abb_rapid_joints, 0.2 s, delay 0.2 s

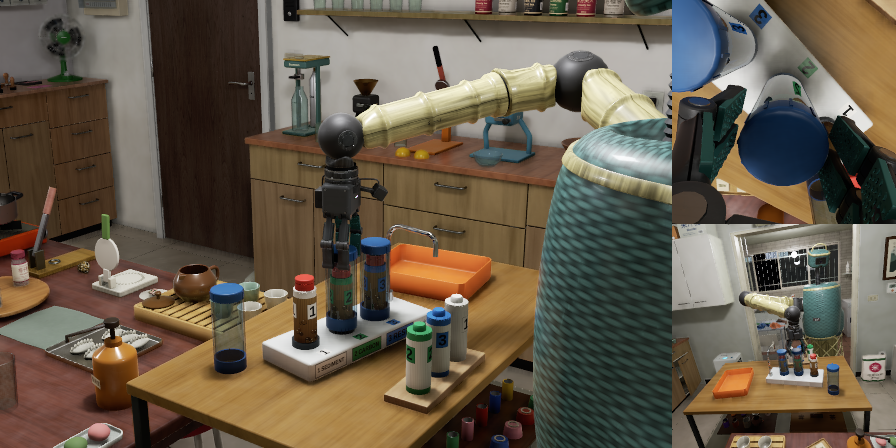R joints 109 30 72 102 105 79 -146, 724 -25 1086, 0 0 -100, -56 83 0, 71. Torso joints 711. Base. Camera -454 936 1616, 74 -60 -29, -63 -78 -1
MoveAbsJ [109.0,30.0,72.2,102.2,104.7,79.1,-145.6], vmax, fine, tool0;
g_MoveTo 70.8;
Set_torso [711.2];
Set_base [0.0,0.0,0.0];

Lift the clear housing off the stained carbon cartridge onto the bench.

MoveAbsJ [112.3,29.0,68.0,102.1,107.6,76.2,-99.4], vmax, fine, tool0;
